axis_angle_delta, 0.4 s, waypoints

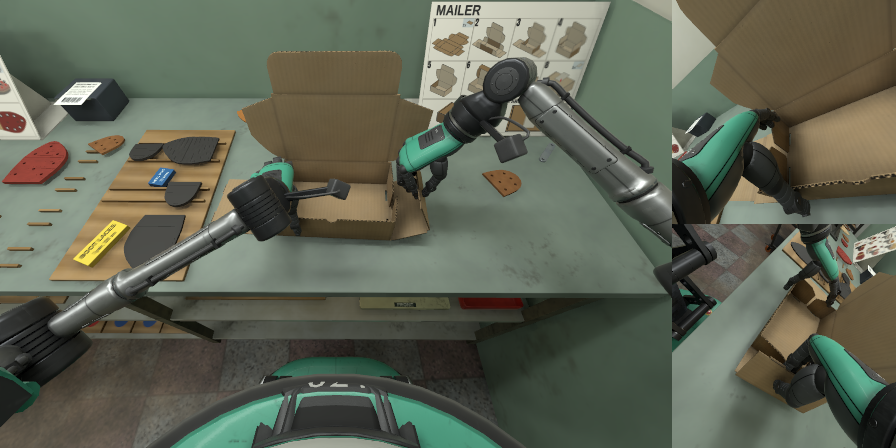R 450 -161 94, -1 -19 -98, 6 98 -19, 0, tips 15 33 123, 20 46 124, 5 47 124, -13 47 122, -28 50 110. L 456 90 62, 23 -4 -97, -96 -20 -22, 96, tips 16 24 117, 21 -117 118, 3 -115 119, -12 -118 115, -28 -114 95. Base. Head 0 50. Camera 120 -1 478, 55 0 -83, 0 -100 0

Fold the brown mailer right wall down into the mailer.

right position: 0.4 4.6 0.8; rotation: -1.00 0.04 -0.01 10.0; thumb: 0.2 1.7 -0.6; index: -0.1 -1.1 -0.5; middle: -0.1 -0.2 -0.2; ring: 0.1 -0.3 -0.1; little: 0.1 -0.3 -0.1
left position: -0.2 -0.1 -1.2; rotation: -0.21 0.97 -0.09 3.0; thumb: 0.0 0.0 0.1; index: 0.0 0.0 0.1; middle: 0.0 1.8 0.4; ring: 0.0 -0.1 0.0; little: 0.0 -0.1 -0.1
base: 0.0 0.0 0.0
head: -0.1 0.0
